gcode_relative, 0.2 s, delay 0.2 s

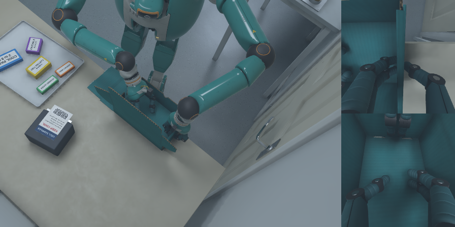R 482 163 872, 32 58 -75, 93 -32 15, 35, tips 0 -25 144, 12 26 147, -12 27 146. L 522 282 883, -1 -4 -100, 37 93 -4, 7, tips 0 18 144, 12 -7 146, -12 -6 145. Base. Camera 992 248 1963, -45 0 -89, -34 93 17

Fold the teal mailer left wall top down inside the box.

T1 G91 G1 X0.0 Y0.0 Z0.0 A0.0 B0.0 C0.0 S41.9
T1 M100 (thumb) 0.0 -1.2 0.5
T2 G91 G1 X1.0 Y0.7 Z3.3 A3.4 B-1.9 C-5.8 S39.6
T2 M100 (thumb) 0.0 15.1 1.0
T2 M100 (index) 0.0 -24.8 -0.2
T2 M100 (middle) 0.0 -17.4 1.0
